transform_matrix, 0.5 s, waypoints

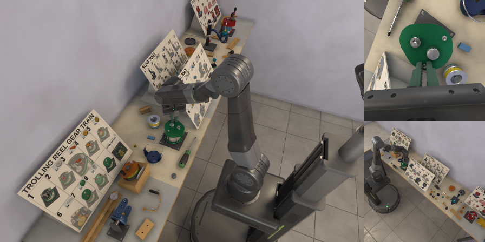R 473 -161 916, 0 0 -100, 79 61 0, 8. Base. Camera 150 523 1822, 24 -59 -77, -92 -38 0
matrix: -0.608 0.794 0.000 0.473 0.794 0.608 0.002 -0.161 0.001 0.001 -1.000 0.916; gripper: 0.008
base: 0.000 0.000 0.000

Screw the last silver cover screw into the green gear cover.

matrix: 0.392 0.920 -0.004 0.473 0.920 -0.392 0.003 -0.160 0.001 -0.004 -1.000 0.915; gripper: 0.000
